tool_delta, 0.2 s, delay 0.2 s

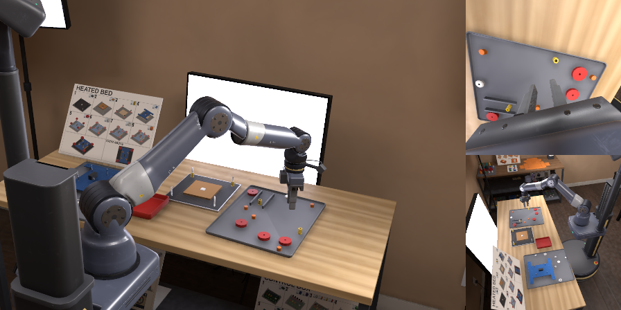R 221 880 1560, 0 100 0, 6 0 -100, 29. Base. Camera 976, 1 42 91, 100 -3 0

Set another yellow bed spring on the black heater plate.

R525541535500501515500 B500500500
